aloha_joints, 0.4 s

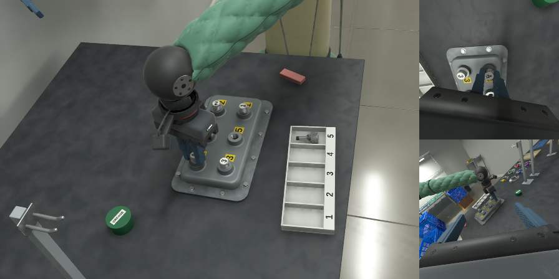R joints 18 24 2 103 -96 71 -34, 814 -271 285, 47 84 -27, 80 -54 -27, 110. L joints 71 13 -88 48 -103 76 24, 998 69 65, 0 0 -100, -22 -98 0, 19. Torso joints 835. Camera 1468 388 718, -58 -34 -74, -35 92 -15
[1.237, 0.227, -1.530, 0.842, -1.802, 1.321, 0.415, 0.17, 0.309, 0.415, 0.031, 1.802, -1.682, 1.234, -0.588, 1.00, 0.835]

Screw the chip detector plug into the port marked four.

[1.253, 0.228, -1.570, 0.844, -1.768, 1.303, -0.493, 0.00, 0.309, 0.415, 0.031, 1.802, -1.682, 1.234, -0.588, 1.00, 0.835]
